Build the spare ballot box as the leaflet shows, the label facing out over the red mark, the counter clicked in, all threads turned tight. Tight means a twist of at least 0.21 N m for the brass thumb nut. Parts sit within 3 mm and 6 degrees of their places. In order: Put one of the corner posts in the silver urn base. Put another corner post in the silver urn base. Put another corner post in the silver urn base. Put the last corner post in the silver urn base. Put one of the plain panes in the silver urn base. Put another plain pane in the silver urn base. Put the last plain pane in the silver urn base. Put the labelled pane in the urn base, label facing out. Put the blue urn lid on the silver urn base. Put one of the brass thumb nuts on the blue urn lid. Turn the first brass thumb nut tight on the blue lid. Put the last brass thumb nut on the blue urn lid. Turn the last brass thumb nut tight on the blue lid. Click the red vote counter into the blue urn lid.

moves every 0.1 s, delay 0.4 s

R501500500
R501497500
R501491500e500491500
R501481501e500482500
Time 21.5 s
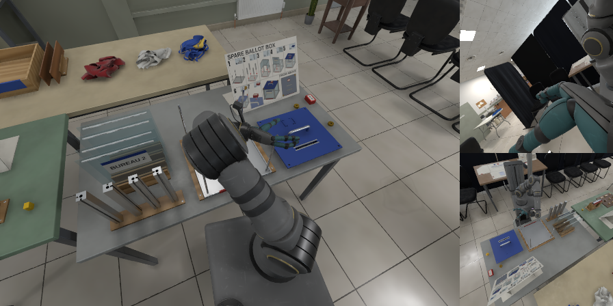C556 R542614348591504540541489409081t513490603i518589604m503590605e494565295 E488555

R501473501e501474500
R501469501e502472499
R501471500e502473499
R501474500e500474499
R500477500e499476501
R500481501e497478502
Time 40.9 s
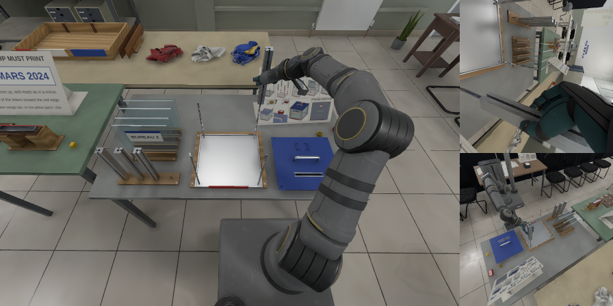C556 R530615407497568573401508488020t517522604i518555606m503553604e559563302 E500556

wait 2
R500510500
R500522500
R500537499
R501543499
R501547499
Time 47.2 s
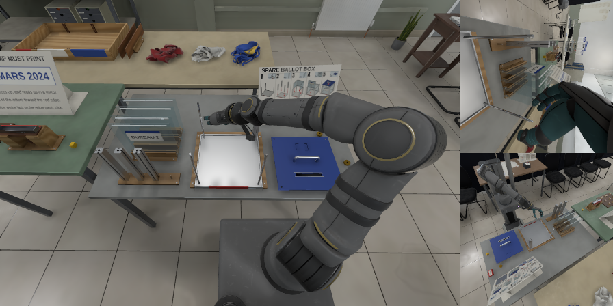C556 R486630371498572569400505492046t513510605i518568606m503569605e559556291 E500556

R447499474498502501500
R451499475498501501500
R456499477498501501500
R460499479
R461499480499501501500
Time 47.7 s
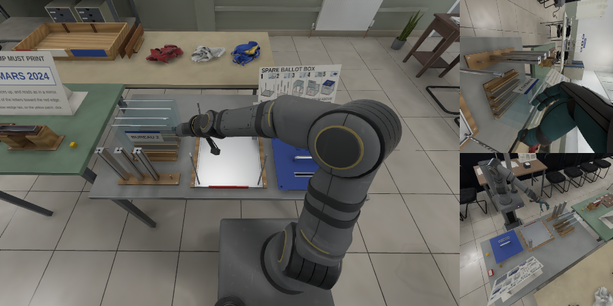C556 R461631358499575566400503495046t513510605i518568606m503569605e540551288 E500556

R461499480499501501500
R461499480499501501500
R457501478499501501500
R451504475498502501500
R449514473
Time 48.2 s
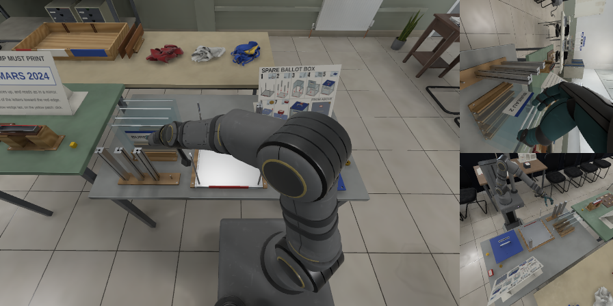C556 R442631348499577564400501497046t513510605i518568606m503569605e522550281 E500556

R452527474499501501500
R465543480
R479556488
R491563495
R498564501
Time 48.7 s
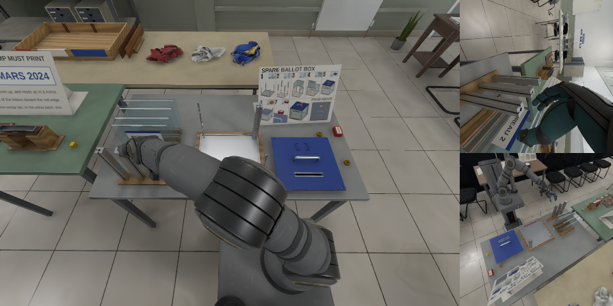C556 R421634338500579562400501499046t513510605i518568606m503569605e503556269 E500556

R501558507499500500500
R501549515
R501538521
R501529526500500501500
R501522526
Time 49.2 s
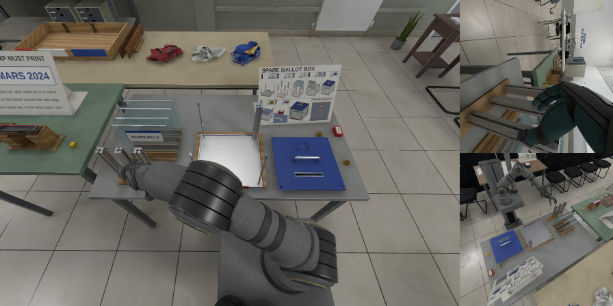C556 R414659334500578562400500500046t513510605i518569606m503569605e492568274 E500556

R501518524
R501513518
hold
R501502504
hold
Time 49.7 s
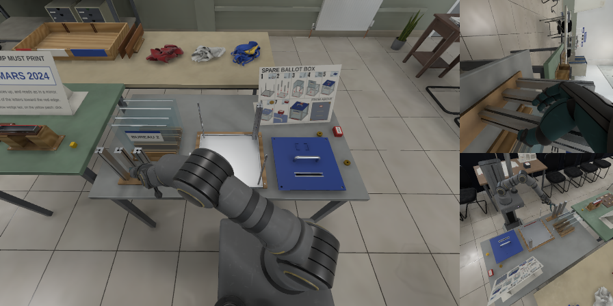C556 R414674343500579561400500500046t513510605i518569606m503569605e488579287 E500556

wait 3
Rt500505500i500495500m500495500
hold
Rt500505500i500495500m500495500
Rt500504500i500494500m500495500
Rt500504500i500494500m500495500
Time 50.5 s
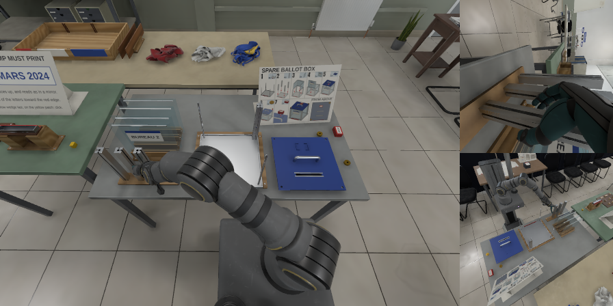C556 R414677347500579561400500500046t513510605i518569606m503569605e488583292 E500556

Rt500504500i500494500m500495500
Rt500504500i500493500m500495500
Rt500505500i500493500m500495500
Rt500505500i500493500m500495500
Rt500500499i500499499m500495500
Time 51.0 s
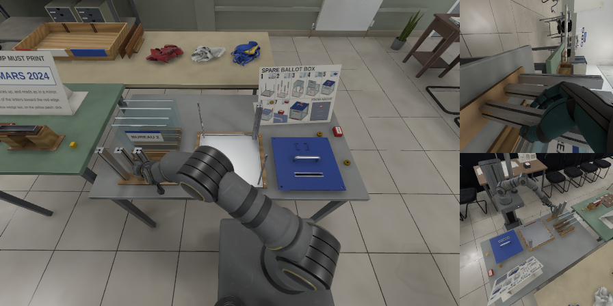C556 R414677347500579561400500500031t513517605i518560606m503561605e488583292 E500556

Rt500506499i499493498m500499500
Rt501518495i499487496m500497498
Rt502528491i499482494m501494497
Rt503529489i499480492m501492496
Ri499479492
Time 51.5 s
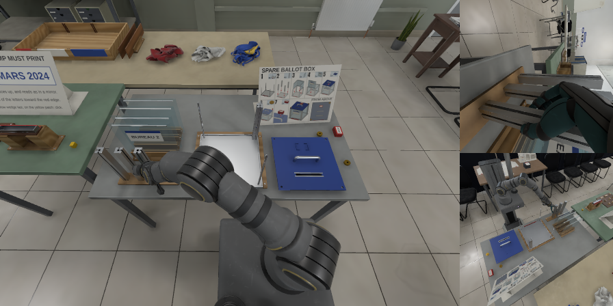C556 R414677346500579561400500500023t513519605i518554606m503555606e488583292 E500556

hold
Rt503527490
hold
hold
Rt504528490
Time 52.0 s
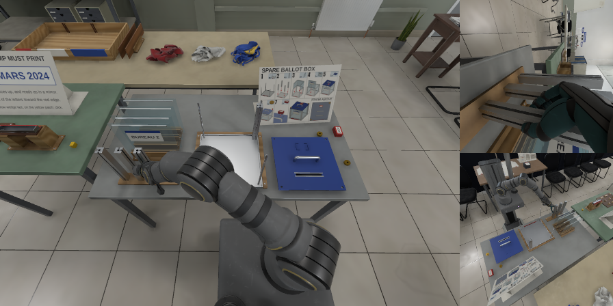C556 R414677347500579561400500500020t513521604i519554606m504555605e488583292 E500556

Ri496487495
hold
Rt503528489
hold
Rt502527490
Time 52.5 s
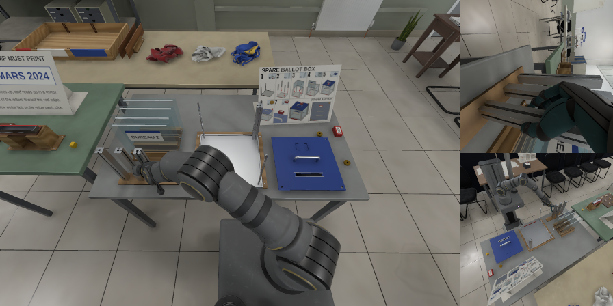C556 R414677347500579561400499500020t513521605i521553606m504554605e488583292 E500556

hold
hold
hold
hold
hold
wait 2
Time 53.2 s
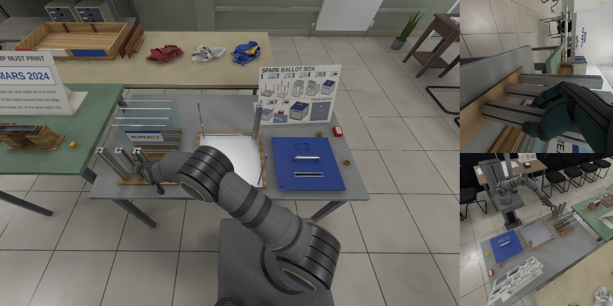C556 R414677346500579561400500500020t513522604i519554606m504555605e488583292 E500556

R502491501
R502483501
R501473501
R501470500
R500465500
R501462500
R500465500
R501472500
R501484500
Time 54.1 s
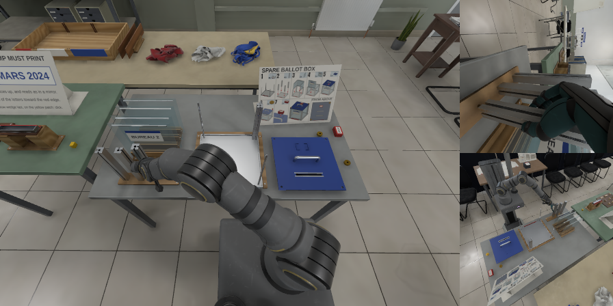C556 R414670347500579561400500500020t513522604i519555606m504555605e490578289 E500556

hold
hold
hold
R501487500
R501473500
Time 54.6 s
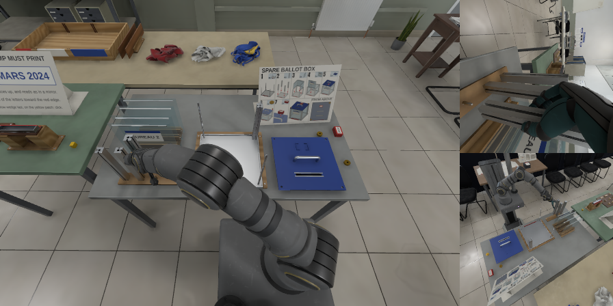C556 R414657347500579561400500500020t513522604i519555606m504555605e492572284 E500556

R501455500
R501445500
R501437500
R502434501e507485474
R504433503
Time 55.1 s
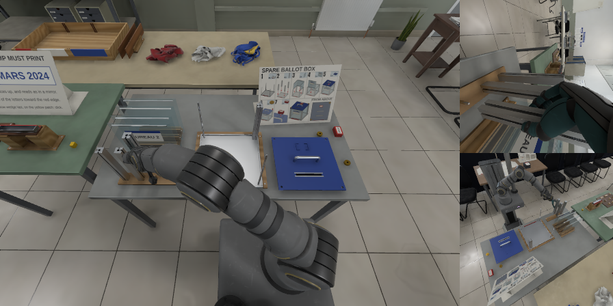C556 R414654346500579561400500500020t513522604i519555606m504555605e493570282 E500556

R507435507
R514440516
R523449527
R532463538
R539477546
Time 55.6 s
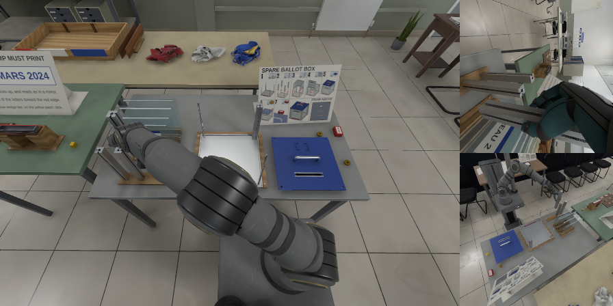C556 R414628347499579561400500500020t513522604i519555606m504555605e496562272 E500556

R542490549
R543496550
R543500550501500501500e510504526
R543501550e509506526
R543501550
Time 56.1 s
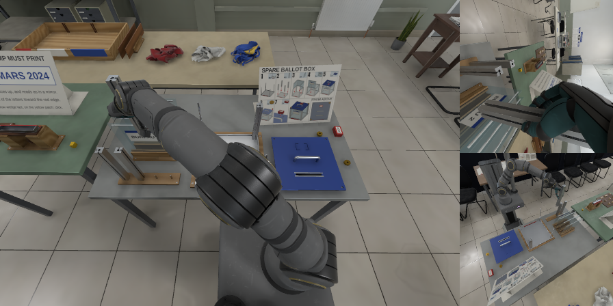C556 R424608359500579561400500500020t513522604i519555606m504555605e503558276 E500556

R543500550
R543501550
R543501550
R541501548
R538501543501501501500
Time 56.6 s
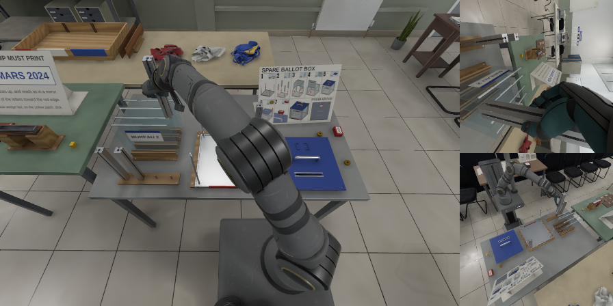C556 R442607381499579562400499500020t513522604i519555606m504555605e508559287 E500556

R529505532
R519509520
R508508508
hold
hold
